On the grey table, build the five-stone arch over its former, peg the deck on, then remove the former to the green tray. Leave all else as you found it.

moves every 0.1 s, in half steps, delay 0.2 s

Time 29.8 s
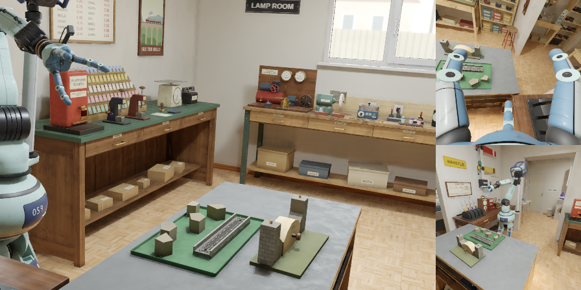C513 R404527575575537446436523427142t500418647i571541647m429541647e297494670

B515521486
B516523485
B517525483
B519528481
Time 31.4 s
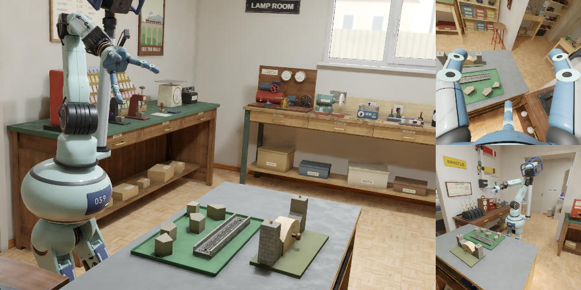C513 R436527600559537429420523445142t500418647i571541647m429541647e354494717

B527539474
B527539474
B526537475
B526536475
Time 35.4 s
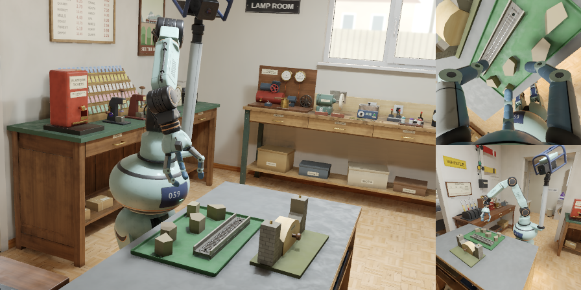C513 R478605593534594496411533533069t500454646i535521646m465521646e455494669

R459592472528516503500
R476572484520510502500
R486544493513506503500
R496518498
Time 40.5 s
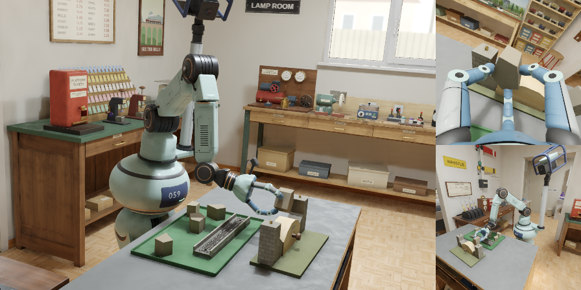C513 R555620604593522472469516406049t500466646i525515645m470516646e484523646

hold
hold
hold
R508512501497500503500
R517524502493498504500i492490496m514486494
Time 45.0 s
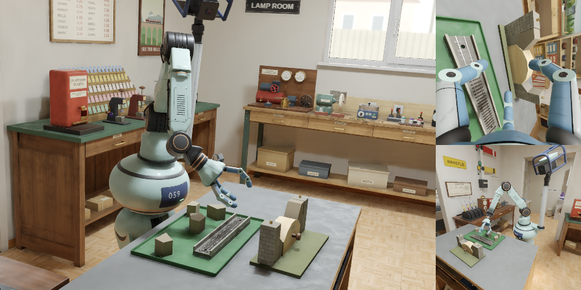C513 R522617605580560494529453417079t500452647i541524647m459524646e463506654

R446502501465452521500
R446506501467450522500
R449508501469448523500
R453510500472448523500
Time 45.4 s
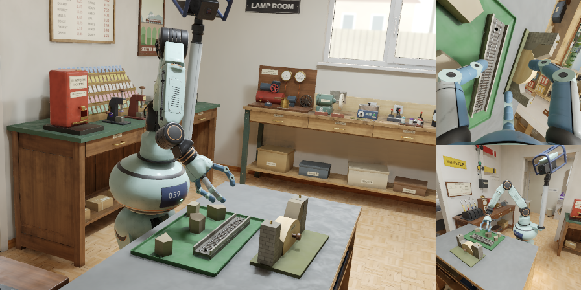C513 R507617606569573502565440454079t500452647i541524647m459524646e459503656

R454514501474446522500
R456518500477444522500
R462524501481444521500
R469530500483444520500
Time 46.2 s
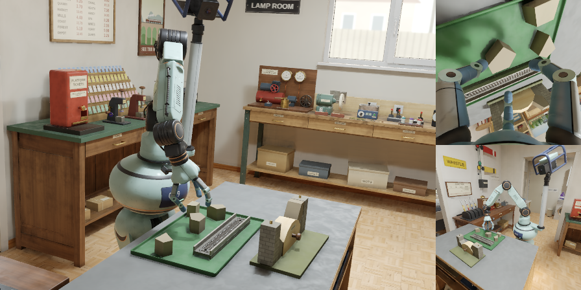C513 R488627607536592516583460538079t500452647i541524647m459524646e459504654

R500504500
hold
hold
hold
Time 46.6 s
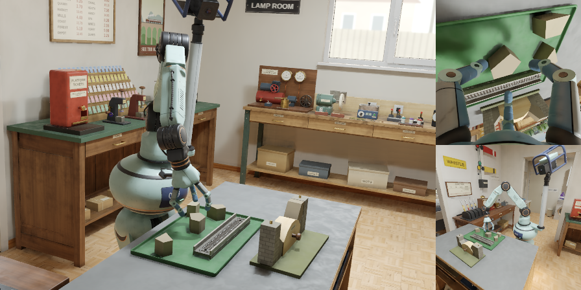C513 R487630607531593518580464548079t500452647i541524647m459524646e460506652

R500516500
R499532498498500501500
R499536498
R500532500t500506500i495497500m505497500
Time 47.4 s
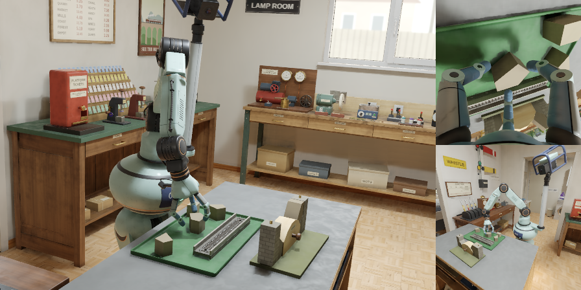C513 R487639606531593518581464547066t500460647i536521647m464520646e461511647

Rt500502499i495497499m505498499
Rt500504498i488494497m511494497
Rt500508496i482490494m518490494
Ri481490494m518490494
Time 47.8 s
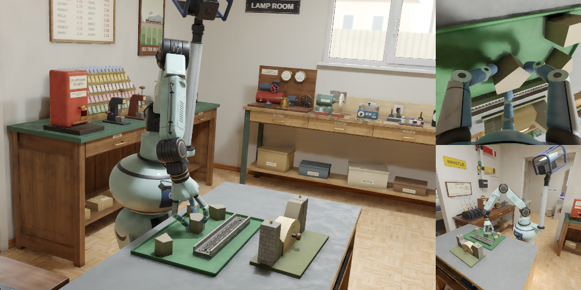C513 R487640607531593518581464547056t500469646i534519647m467519647e462512646

Rt500510497i480490493m520490493
hold
hold
R500476500
R503454503501498502500i481492494
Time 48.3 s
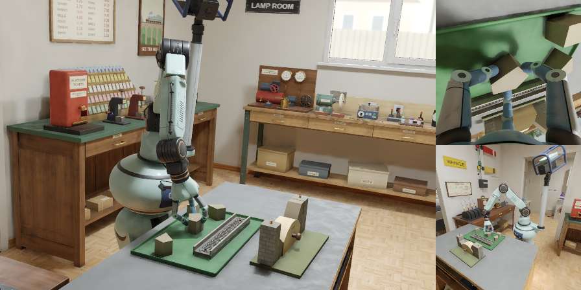C513 R487640607531593518581464547049t500472645i531515646m469516646e462512646

R519442523507496512500
R540442545515492524500
R560450567517488536500
R572466581516482541500
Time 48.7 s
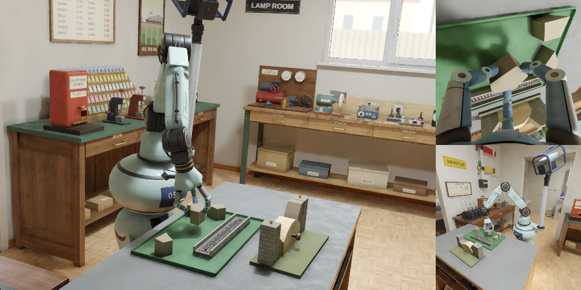C513 R489631610525595521582468547048t500472645i530514646m468515646e463507652

R574480584512478542500
R573488582506476545500
R568492579497476544500
R567496577493476542500t500510497i481495494m521492494
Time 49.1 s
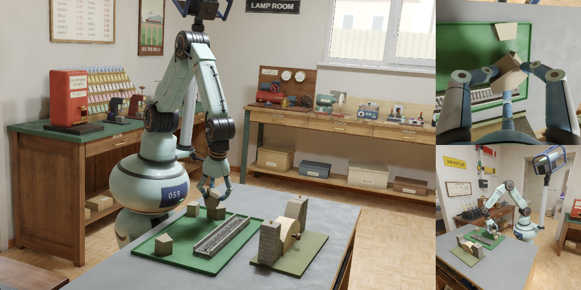C513 R503624627491595531582489557048t500472645i530514646m468515646e476504661

R564500577486474540500
R561504574482474538500
R560504575475474536500
R558506574470472533500
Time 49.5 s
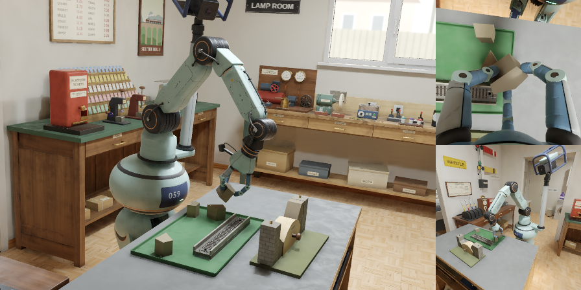C513 R515623642461589521571515569048t500473645i530515646m468516646e492507670

R557510575465470529500
R557514575461470525500
R556516573457470520500
R553518573453468515500
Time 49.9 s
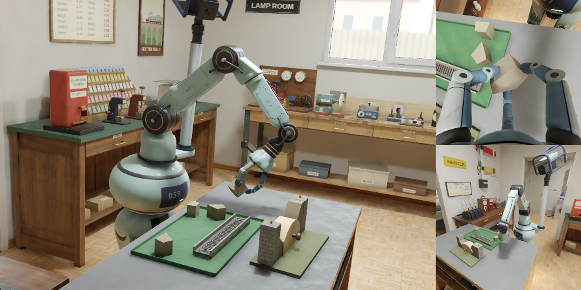C513 R528625659436576486544551574048t500473645i529515646m468516647e509514684

R549522569451468510500
R546526565448468506500
R541532559449470501500
R535538552451470497500
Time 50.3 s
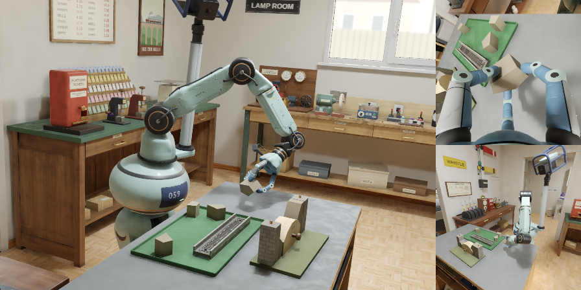C513 R540628674437556446522579557048t500474645i529515646m468516647e523525703

R525538539458474496500
R515536524466480497500
R506524511480488498500
R501510502492496499500t500508497i481495494m521491493
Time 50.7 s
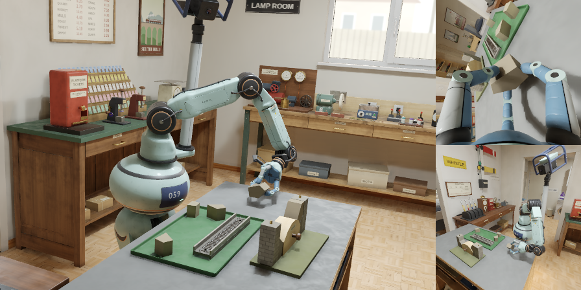C513 R548635683452533419514594530048t500474645i530515646m468517647e531540721

hold
R500502500
hold
hold
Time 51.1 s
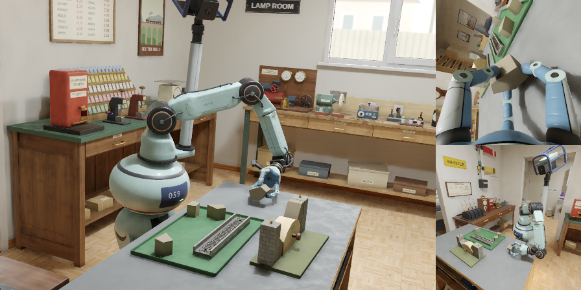C513 R548638684455528415514596524048t500474645i529516646m468516647e533546724

R496504495510498500500i481495494
R494508492520498499500
R492510491526498500500m522491492
R494510492526498500500
R496510495517498499500
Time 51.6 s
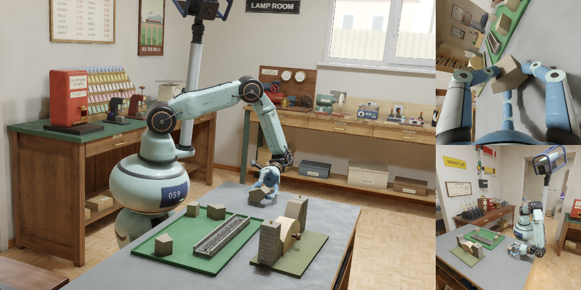C513 R548639683456534417514594531048t500474645i529516646m468516647e532544723

R499512498510498500500t500506498i486496496m517493495
R500508500t500502499i495499499m506498499
R500504500t500499500i501501500m499500500
R500502500t500497500i503502500m497501500
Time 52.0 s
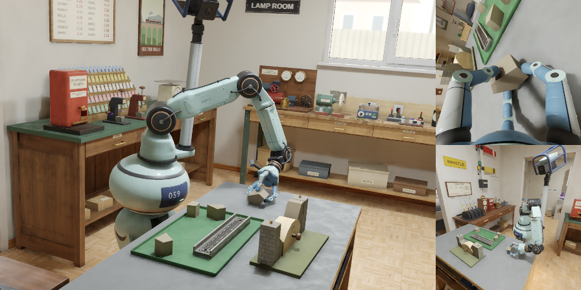C513 R547642682458545422513589544048t500474645i529516646m468517647e530539720

Rt500495500i504502500m496502500
Rt500479501i513508500m488508499
Rt500481501i511507500m488509499
Rt500486501i507505500m492507499
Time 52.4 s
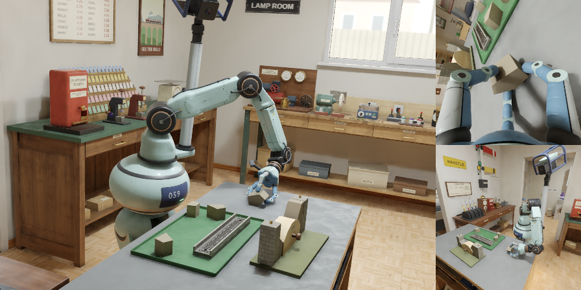C513 R547643682458545422513589544055t500471645i532518646m464518647e530539720

Rm500501500
R503500503m503500500
R512494521
R519488539
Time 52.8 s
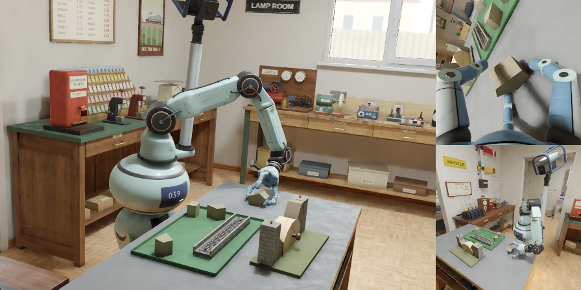C513 R547642682458545422513589544082t500453646i542524646m455524646e530539720

R521484545
R521478537500502497500
R511464517505514491500
R499454496507526484500
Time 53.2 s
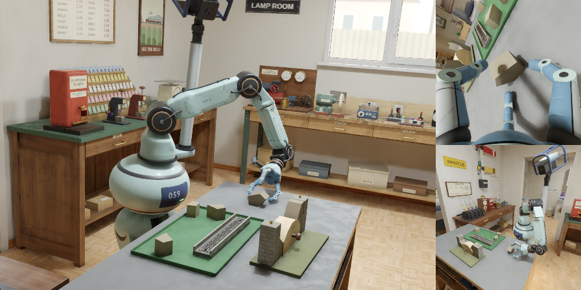C513 R550640689458545422513589544080t500452646i542524646m458524646e530540724

R495456481511540478500
R492464475514550476500
R492472475515556477500
R491478476515556480500
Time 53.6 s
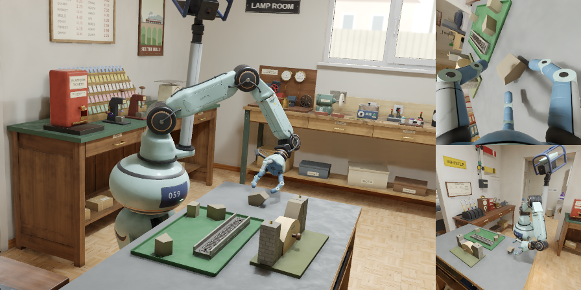C513 R550632690450555433531584545080t500452646i542524646m458524646e527532720

R490482475513558481500
R488486473513558481500
R490490472513558484500
R488492473513560487500
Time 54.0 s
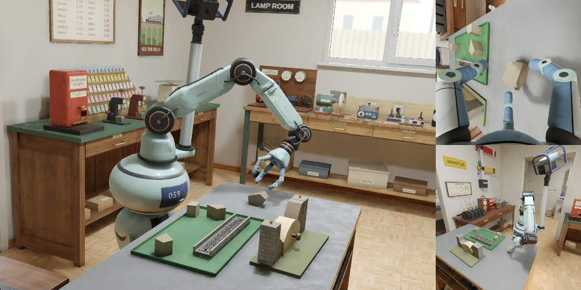C513 R548627685438570464561572533080t500452646i542524646m458524646e523525706

R488494473514560489500
R488498473514558491500
R487498472513560494500
R487500475513560494500
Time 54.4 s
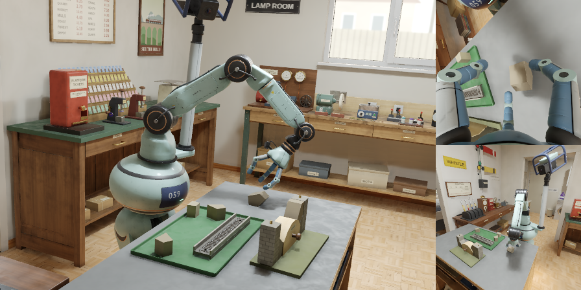C513 R546626680438578499578562508080t500452646i542524646m458524646e519522693

R487502475515560496500
R487504475514558499500
R488506476516558500500
R487506477517558502500
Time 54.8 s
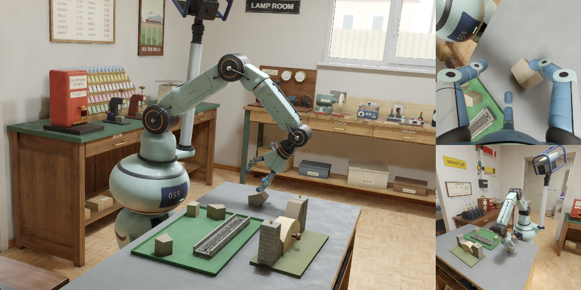C513 R543626676449579534577560478080t500452646i542524646m458524646e513521680

R487508477518560503500
R487510477518560506500
R487510477519558507500
R486512480519556507500
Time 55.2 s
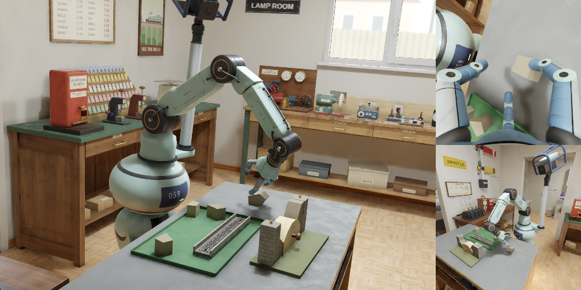C513 R541627671470572562561565454080t500452646i542524646m458524646e508522668

R488514482520556509500
R489516483523558509500
R489518486525556511500
R490522488524556514500
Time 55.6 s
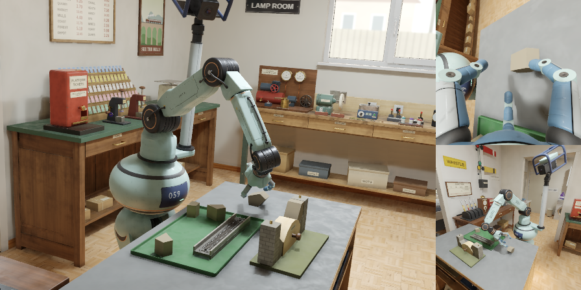C513 R539629667497560580533576444080t500452646i542524646m458524646e501525657

R492526491526552515500
R492528494528550515500
R496532498524542514500
R499532506520530512500
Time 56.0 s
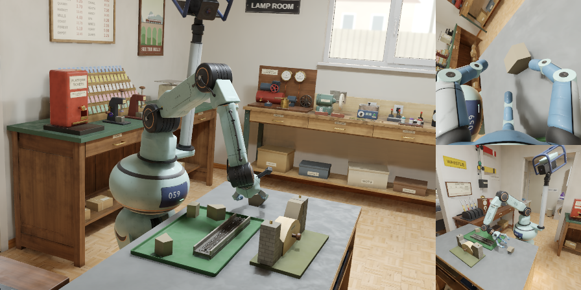C513 R538634665527546585502588452080t500452646i542524646m458524646e496530648

R502526506514516507500
R501514504
R501504502
hold
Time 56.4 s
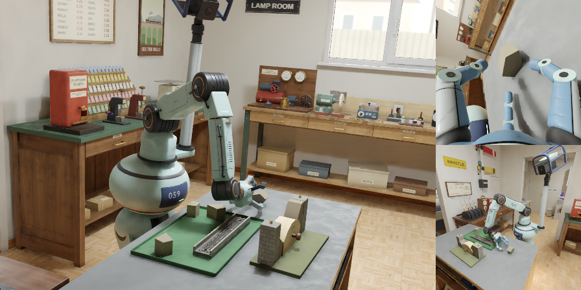C513 R538640665543535583485594468080t500452646i542524646m458524646e494538642

hold
R508506516
R516510531
R518510534
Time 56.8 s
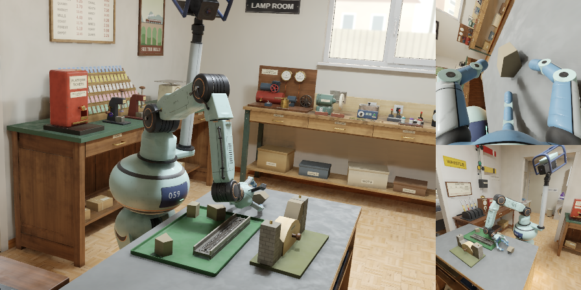C513 R539640666543535583485594468080t500452646i542524646m458524646e494538642

R516508528t500506500i495497500m505497500
R513508525t500512500i490494500m510494500
R512508521t500512500i490494500m510494500
R507504515t500512500i490494500m510494500
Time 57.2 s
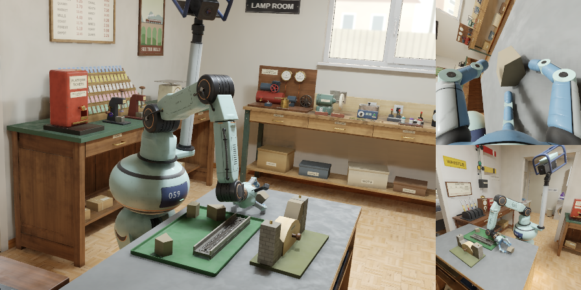C513 R542642673543535583485594468076t500455646i540523646m460523646e498539644

Rt500511500m510494500
Rt500500499i498499500m502499500
Rt500501499i492497498m507497498
Rt500505497i485493495m513494495
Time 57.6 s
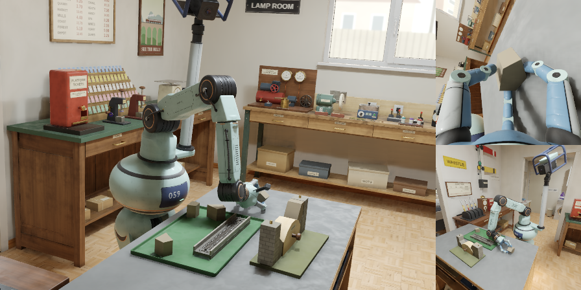C513 R544643675543535583485594468053t500470646i533518647m468517647e500539646

Rt500511496i481490493m518491493
Rt500509497m517492494
Rt500510497i481491493m519492494
hold
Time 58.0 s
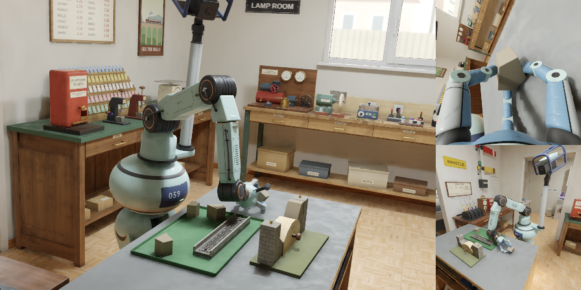C513 R544643675543535583485594468049t500472644i531516646m469515645e500539646

hold
R500476500
R499454496500506500500
R496442480499524496500i480491493
R491438458498542491500
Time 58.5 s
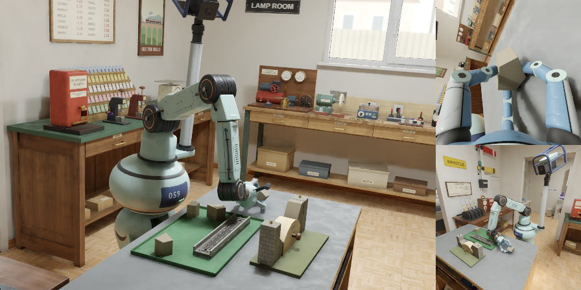C513 R544641675543535583485594468048t500472645i531516646m470515646e499537646

R486442436494552489500
R486452421491556489500
R489458408488558489500
R488464401484556490500
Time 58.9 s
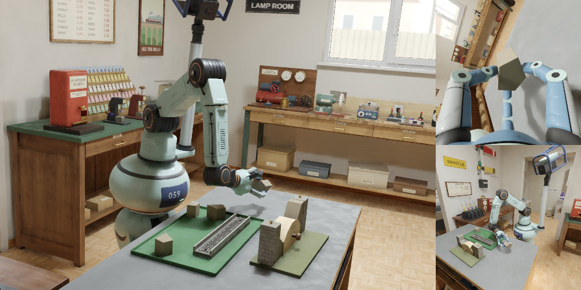C513 R543629666566535567481594470048t500472645i530516646m470515646e489524647

R488466391480556491500
R488472391478552492500m519493494
R489476387476548494500
R492480387476544494500
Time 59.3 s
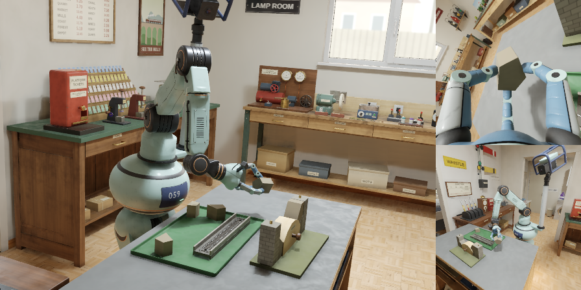C513 R541621646588534534476592469048t500472645i530516646m470515646e477516648

R495484387476542496500
R497486386475542498500
R500490383475540498500
R501496382477540498500i480491494m520494494
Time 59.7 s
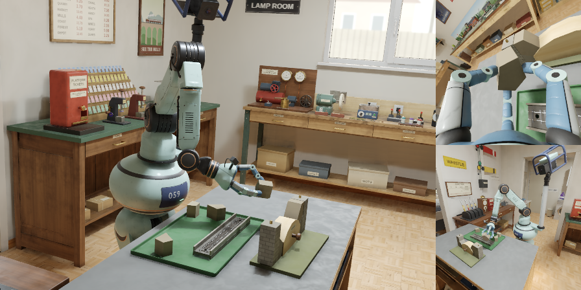C513 R539615617594532491467587463048t500472645i530516646m470515646e473513649

R504504385479538499500
R508508387479536499500
R515518405482530500500
R518524431487524500500
